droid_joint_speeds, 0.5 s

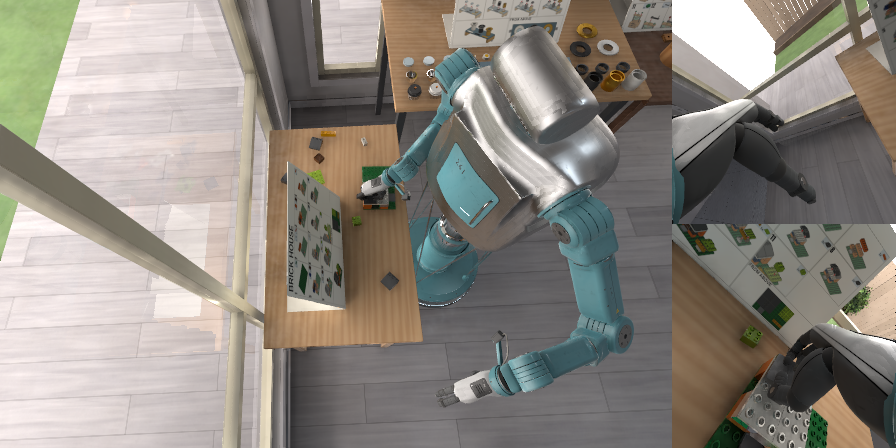R joints -25 13 -20 120 -28 -65 55, 280 -220 58, 0 0 -100, 91 -41 0, 5, tips 18 33 103, 18 62 105, 6 43 70. L joints -7 51 22 120 51 -78 10, 400 439 281, 0 0 -100, -100 0 0, 96, tips 15 12 123, 21 -106 124, 4 -106 125. Torso joints 402. Base. Camera 648 279 1332, -15 -34 -93, -89 45 -2

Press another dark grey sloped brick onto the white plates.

[0.09, -0.05, 0.16, 0.16, 0.10, -0.30, -0.06, 0.65, -0.006, -0.039, 0.012, -0.006, 0.038, 0.012, 0.000, 0.000, 0.011, 0.00, 0.00, 0.00, 0.00, 0.00, 0.00, 0.00, 0.00, 0.000, 0.000, 0.000, 0.000, 0.000, 0.000, 0.000, 0.000, 0.000, 0.001, 0.000, 0.000, 0.000]
